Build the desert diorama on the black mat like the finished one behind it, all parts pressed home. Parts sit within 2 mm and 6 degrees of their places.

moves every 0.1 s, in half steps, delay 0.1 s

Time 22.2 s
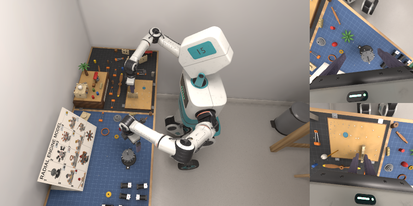C558 R471800465500600500486500401021e510728531 L475787358500600500565500424128e537705318

R513474575500558500500
R514480585500564500500e554492556
R516484589500568500500e558498556
R516488589500568498500
R516494589500568498500
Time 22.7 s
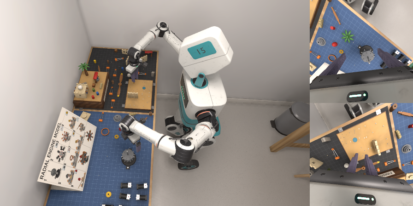C558 R474794485500600499439499420027e521727544 L475787358500600500565500424128e537705318

R516498591502568500500
R518504591502568500500
R518512589500568500500
R516520589500568498500
R516522589502568498500
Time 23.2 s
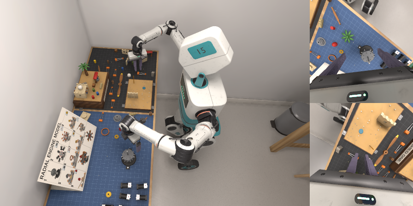C558 R479794509500600499404499473027e538734556 L475787358500600500565500424128e537705318

R516524589502568500500
R516524591502568500500
R516524591500568500500
R516524589500568500500
R516522587502566500500
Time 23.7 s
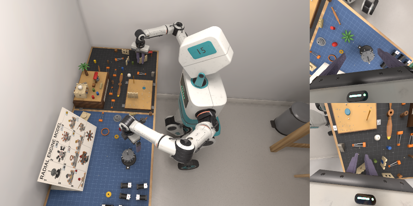C558 R483801534500600499407500537027e552741562 L475787358500600500565500424128e537705318

R514520585502564500500
R513516573502554500500
R510514559500544500500
R505510540500530500500
R504506524502518500500
